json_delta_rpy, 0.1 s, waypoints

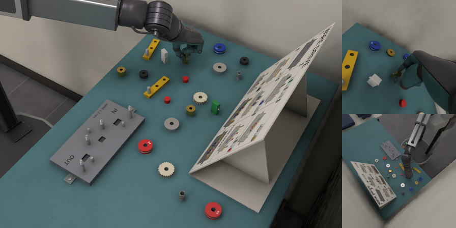R 580 519 37, 0 0 -100, 17 99 0, 0, tips 15 38 122, 16 64 122, 6 37 87, -8 31 78, -18 32 70. Base. Camera 1157 -218 890, -41 48 -77, 75 66 1

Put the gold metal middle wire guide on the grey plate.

{"arm": {"position": {"x": 1.5, "y": -6.7, "z": 9.5}, "thumb": {"thumb_x": 2.1, "thumb_y": 17.8, "thumb_z": -8.2}, "index": {"index_x": 2.0, "index_y": -15.8, "index_z": -4.0}, "middle": {"middle_x": 0.0, "middle_y": -2.0, "middle_z": -3.5}, "ring": {"ring_x": 0.0, "ring_y": -1.0, "ring_z": -3.5}, "little": {"little_x": 1.5, "little_y": -1.0, "little_z": -4.1}}}
